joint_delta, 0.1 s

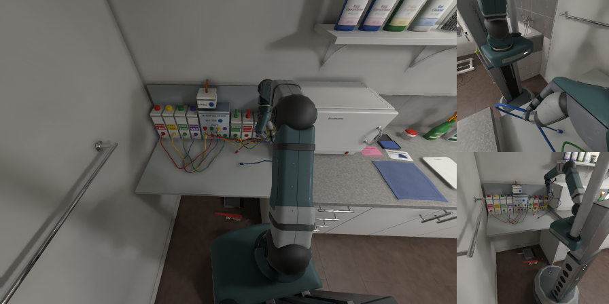R joints 12 38 74 104 -115, 487 -125 1147, -38 -48 -79, -47 84 -28, 0, tips 16 37 125, 16 53 126, 6 45 63. Torso joints 712. Base. Head -10 49. Camera 18 160 1661, 64 -11 -76, -17 -99 0

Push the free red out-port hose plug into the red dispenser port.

R493465504496502500t503528488i506471486m500500500 B500500500 E499500
